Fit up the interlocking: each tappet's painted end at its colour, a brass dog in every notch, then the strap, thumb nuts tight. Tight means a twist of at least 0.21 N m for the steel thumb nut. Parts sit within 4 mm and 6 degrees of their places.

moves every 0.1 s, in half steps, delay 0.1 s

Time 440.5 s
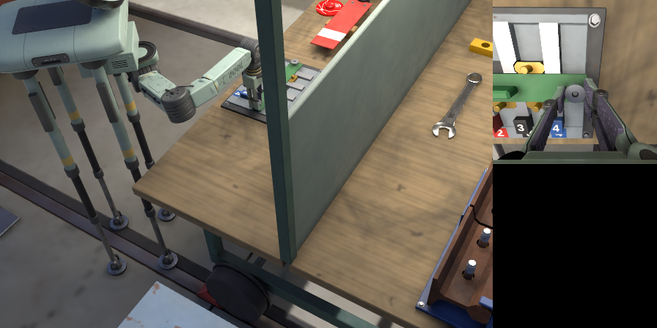C546 R475862676500600500445500417029e415802608

R500500500500516500500
hold
hold
hold
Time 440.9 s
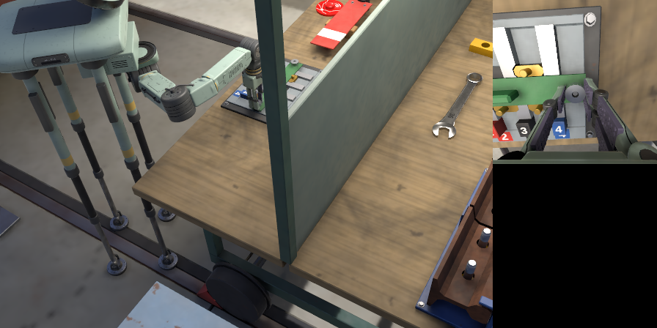C546 R475862676500600499440499420029e415801609

R500500500502510499500
R500500500502514499500
R500500500502510499500
hold
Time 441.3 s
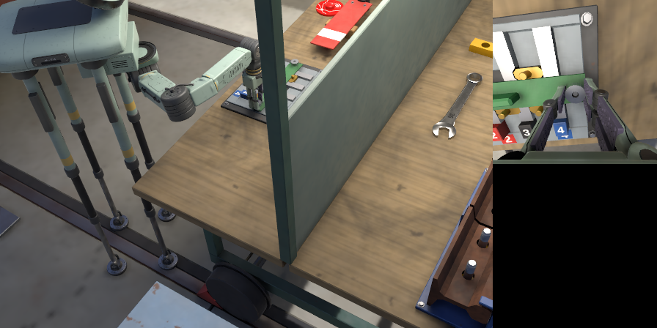C546 R475862676500600499435499424029e415801609

hold
R498500501500510500500
R498500501500514500500
R498500501502512499500
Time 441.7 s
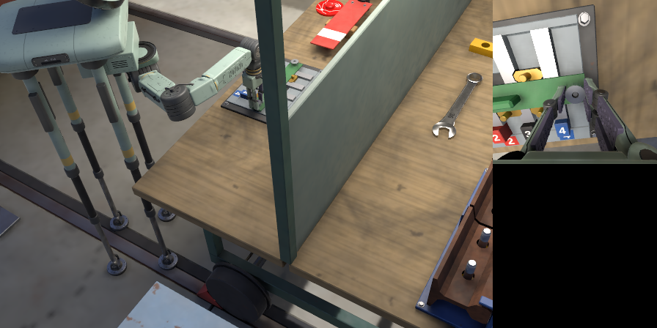C546 R476862676500600499432499427029e415800609

hold
hold
R499500503501508502500
R499500503501514502500
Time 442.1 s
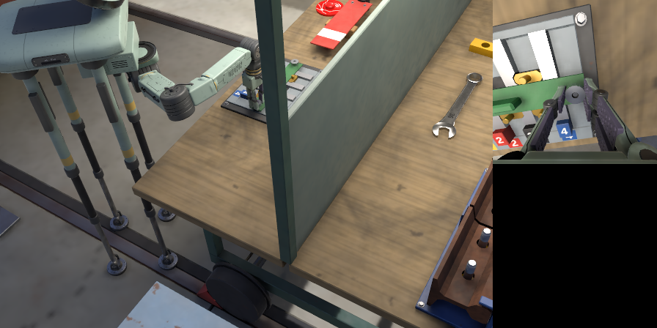C546 R476862675500600499429499430029e415800609

hold
hold
R497500503502510499500
R497500503502514499500
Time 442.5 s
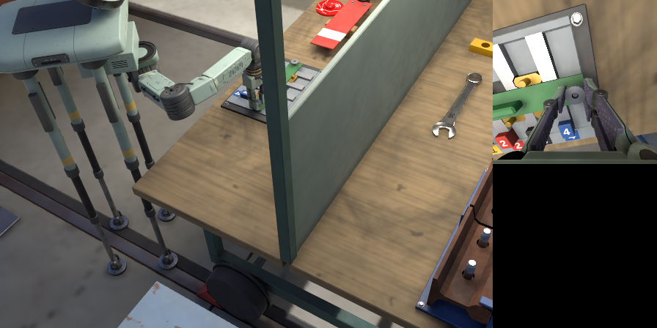C546 R476862675500600499425499434029e415799609

R497500503500510500500
hold
hold
R500500500500500500500
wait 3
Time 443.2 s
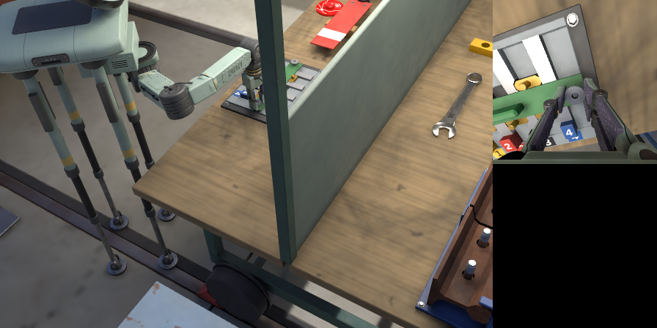C546 R476862675500600499422500437028e414799609

R500500500500500500510
hold
hold
hold
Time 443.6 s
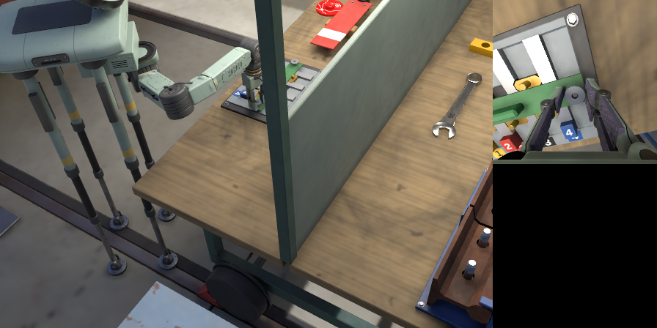C546 R476862675500600499422500437039e414799609

hold
hold
R499478503501502502500
R499456507502500499500
R497436514502486490500
